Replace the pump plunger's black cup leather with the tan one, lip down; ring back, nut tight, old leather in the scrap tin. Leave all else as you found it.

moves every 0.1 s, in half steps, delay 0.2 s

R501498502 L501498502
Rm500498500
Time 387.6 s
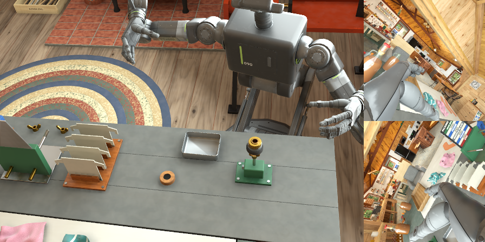C547 R444724543559505419422528445096t515488623i521606624m504606625r487607622l472604602e427778642 L576737463400503497498525597096t515512623i521394624m504394625r487393622l472396602e641816512

Ri498500500m500481499r500489501l500498501
R502498499i496500500m500456485r500458494l502476507
Ri495500500m502446462r502437467l506446496
Rm502461457r503451448l507440468
Ri498500500m502484470l505463455
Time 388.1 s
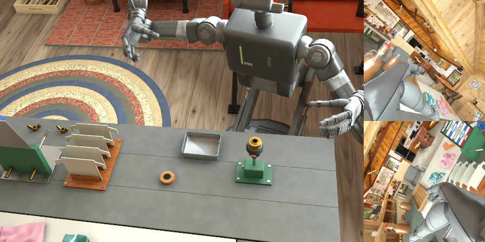C547 R444724543559505419422528445080t515488623i517606624m504560608r488560612l474575609e427778642 L576737463400503497498525597096t515512623i521394624m504394625r487393622l472396602e641816512

Rl501490466
Rm500499494
Rm500500496r500500498l500502495
Rm500500497r500501496l501501497 Lm500502500
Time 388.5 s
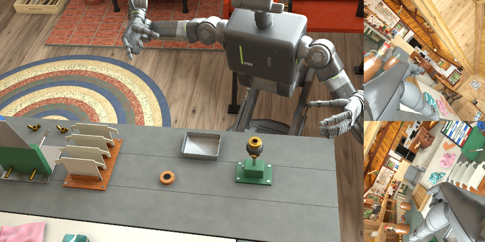C547 R444724543559505419422528445072t515488623i515605624m506544577r490539570l478538563e427778642 L576737463400503497498525597096t515512623i521394624m504394625r487393622l472396602e641816512

Rr500501496 Li498500500m500519499r500511501l500502501
Rr500500498l500500499 Li496500500m500544485r500542494l502524507
Rr500500499 Li495500500m502554462r502563467l506554496
Lm502539457r503549448l507560468
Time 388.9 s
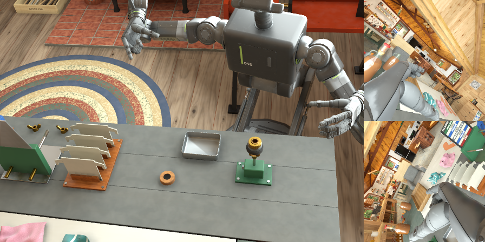C547 R444724543559505419422528445072t515488623i515606624m506544574r490540567l479539560e427778642 L576737463400503497498525597085t515512623i518395624m504430616r487425619l473412608e641816512

Li498500500m502516470l505537455
Ll501510466
Lm500501494
Lm500500496r500500498l500498495
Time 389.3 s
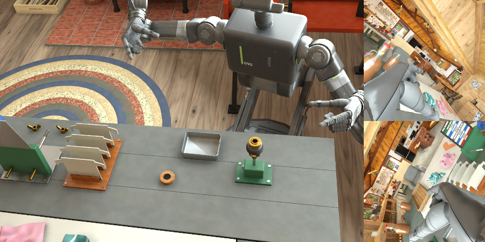C547 R444724543559505419422528445072t515488623i515606624m506544574r490540566l479539560e427778642 L576737463400503497498525597072t515512623i515395624m506456579r490460571l479462566e641816512

Re498504490 Lr500499496l501499497
Re495514478
Re493522468 Lr500500498l500500499
Re493524462 Lr500500499
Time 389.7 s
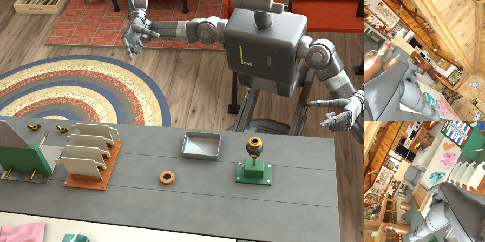C547 R444724543559505419422528445072t515488623i515606624m506544574r490540566l479539560e427779641 L576737463400503497498525597072t515512623i515394624m506456575r490460567l479461560e641816512

Re492526456 L502500499
Re493528448
Re495528441
Re495528437
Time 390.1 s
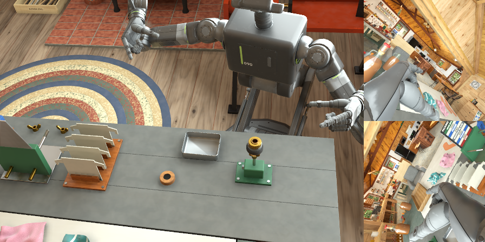C547 R444724543559505419422528445072t515488623i515606624m506544574r490540566l479539560e425784632 L577738463400503497498525597072t515512623i515394624m506456575r490460566l479461560e641816512

Rt500501500i500499500e496526434 Lt500499500i500501500
R514504492504500505500e496506454 L502506506502500495500t500498501i500502501
R532512478511498511500t500504501i500496501e493480483 L507516510505498485500t500496501i500503501
R556522463520498517500e488452503 L511530517507496475500t500498501i500501501
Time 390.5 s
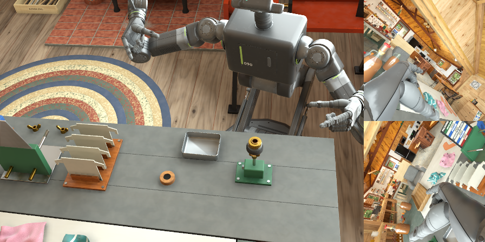C547 R445725542559507419421528445070t515489623i515604624m506544574r490540566l479539560e425789620 L577739463400505497499524597070t515511623i515396624m506456575r490460566l479461560e641816512

R571530453526498521500e485434495 L513540521510496467500
R581534444530498524500e484430461 L515546524510496463500
R582538442531496526500e490438420 L515548524512496462500
R583540439531496526500e498446388 L512550523512496462500
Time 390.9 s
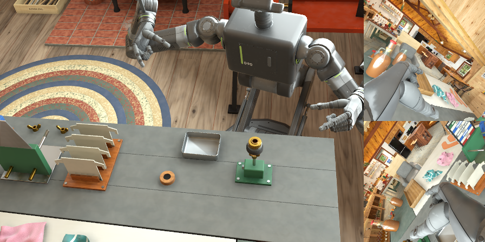C547 R457731534558526423419526448066t515492624i515601625m506544574r490540566l479539560e422777617 L579746467403524495500519598067t515509624i515399625m506456575r490460566l479461560e649812515

R585538438531496526500e508444380 L511550521512496460500
R585538438531498526500e514430394 L511550521512496460500
R585536440531498526500e520412413 L513548525511496460500
R582538442531498526500e528406423 L511548526512496462500
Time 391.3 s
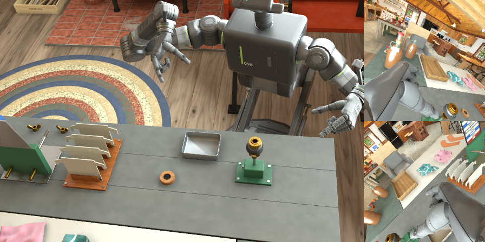C547 R476741520551555434415521451066t515492624i515601625m506544574r490540566l479539560e423765595 L582759471414552496501509600067t515509624i515399625m506456575r490460566l479461560e657806518

R584540441531496526500e539404423 L511548526512496462500
R583540439531496526500e551400424 L509542520512498467500
R585540440531496526500e565398427 L507532517508498473500e515476500
R584540441531498526500e578398428 L503520512504498483500e512480502
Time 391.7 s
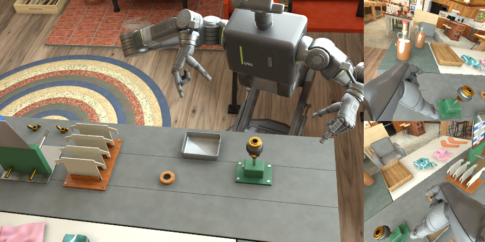C547 R490748510543573447413516453066t515492624i515601625m506544574r490540566l479539560e430746580 L584768476428569498500502600067t515509624i515399625m506456575r490460566l479461560e663799520

R585540440530498524500e593406426 Le506488504
R583542439530498524500e604426421
R583540439530496524500e615438423
R583542439531496526500e628444428
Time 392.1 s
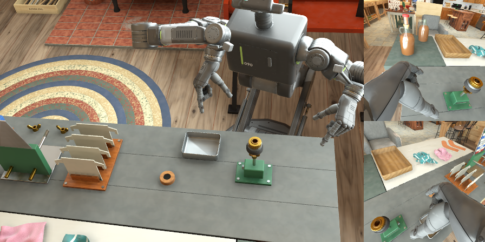C547 R506757498529589464412511455066t515492624i515601625m506544574r490540566l479539560e448728565 L585771477433574499499500600067t515509624i515399625m506456575r490460566l479461560e664797520

R584540441531496526500e636460432
R584540441528496525500
R584542441528496525500
R571536448525498522500
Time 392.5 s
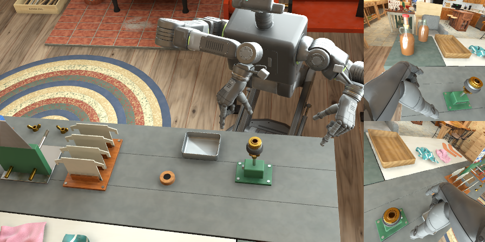C547 R524767485511599488412504453066t515492624i515601625m506544574r490540566l479539560e474720551 L585771477433574499499500600067t515509624i515399625m506456575r490460566l479461560e664796520

R557528461520498517500
R534516477511500511500e570526475
R514506492e529518488
hold
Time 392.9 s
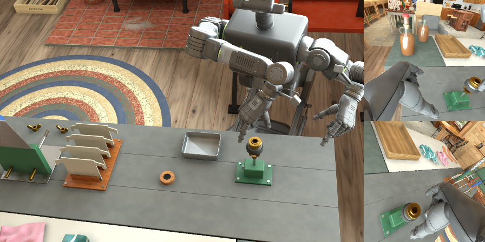C547 R534773478499600501412500453066t515492624i515601625m506544574r490540566l479539560e496725542 L585771477433574499499500600067t515509624i515399625m506456575r490460566l479461560e664796520

hold
hold
hold
hold
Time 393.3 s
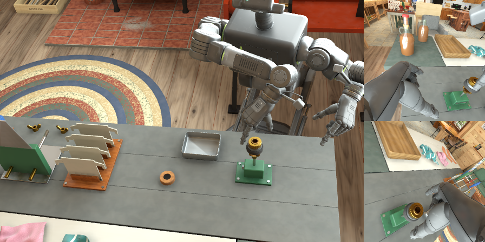C547 R534773478500600500412500453066t515492624i515601625m506544574r490540566l479539560e496726541 L585771477433574499499500600067t515509624i515399625m506456575r490460566l479461560e664796520

R500496504 L499496503
L498496505
R498494505
hold
L499496503
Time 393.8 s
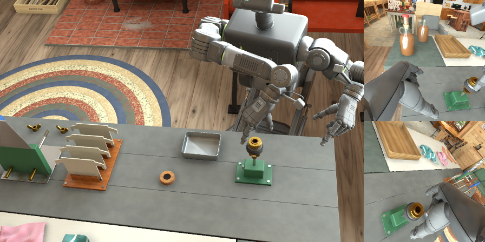C547 R534773478500600500412500453066t515492624i515601625m506544574r490540566l479539560e496726542 L585771477433574499499500600067t515509624i515399625m506456575r490460566l479461560e664796520

hold
R499504503t500505500i500494500
R496518500t500511500i500488500
R492532497t500513500i500487500
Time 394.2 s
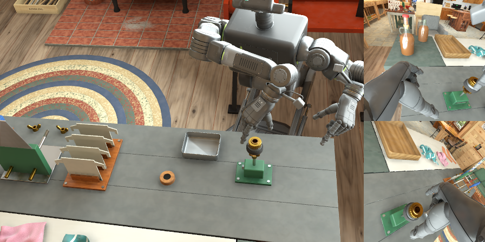C547 R534773478500600500412500453063t515494624i515599625m506544574r490540566l479539560e496726542 L585771477433574499499500600067t515509624i515399625m506456575r490460566l479461560e665796520

R493538499t500512500i500487500
R496536502t500513500i500487500
R500520504t500513500i500487500
Rt500511500i500488500
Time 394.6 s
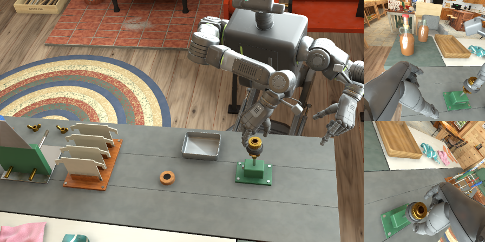C547 R533781477500600500412500453035t515512624i515579625m506544574r490540566l479539560e494729540 L585771477433574499499500600067t515509624i515399625m506456575r490460566l479461560e665796520

Rt500509500i500494500
Rt500508500i500501500
Rt501506499i501489498m500500499r500500499l500500499
R499498503t502520495i503474493m500500497r500500497l500500497
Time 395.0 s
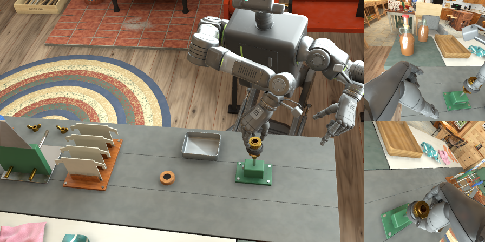C547 R533781477500600500412500453023t515521625i515574625m506544574r490540566l478539559e494730540 L585771477433574499499500600067t515509624i515399625m506456575r490460566l479461560e665796520

Rt503533488i505461485l501500497
Rt503534488m500500497r500500497
Rt504538486i505461484m500500497r500500497l501501498
R501498502500492500500m500500497r500500497l501500498
R501498502500472500500t504536487m500500497r500500497l500500498
R499498503500446500500t504534488i505463486m500500497r500500497l500500498
